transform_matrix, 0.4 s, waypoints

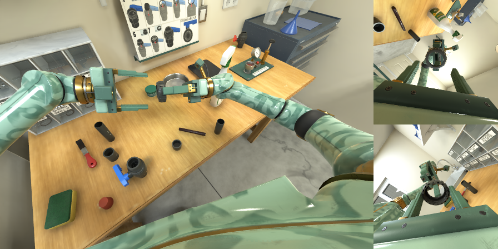R 467 -55 245, 0 99 13, 74 9 -66, 64. L 461 7 266, -2 -96 -27, 49 -24 84, 79. Base. Head -17 54. Camera 130 -22 532, 56 -17 -81, -30 -96 0
right matrix: 0.668 0.744 0.002 0.467 -0.100 0.087 0.991 -0.055 0.738 -0.662 0.133 0.245; gripper: 0.064
left matrix: 0.870 0.492 -0.020 0.461 0.114 -0.240 -0.964 0.007 -0.479 0.837 -0.265 0.266; gripper: 0.079
base: 0.000 0.000 0.000
head: -0.301 0.949

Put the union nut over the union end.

right matrix: 0.659 0.752 0.006 0.461 -0.170 0.140 0.975 -0.059 0.733 -0.644 0.220 0.251; gripper: 0.061
left matrix: 0.862 0.506 -0.011 0.462 0.094 -0.181 -0.979 -0.002 -0.497 0.843 -0.203 0.263
